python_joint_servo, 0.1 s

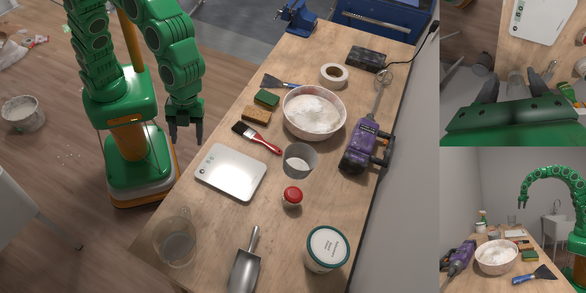R joints -29 7 0 18 -9 26 50, 619 261 267, 20 -8 -98, 34 94 0, 60. Camera 1123 212 938, -55 16 -82, 27 96 0
arm.servo_j([-0.505, 0.130, -0.006, 0.313, -0.157, 0.453, 0.875])
arm.gripper.move(0.060)

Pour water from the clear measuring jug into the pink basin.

arm.servo_j([-0.445, 0.154, -0.024, 0.314, -0.177, 0.415, 0.915])
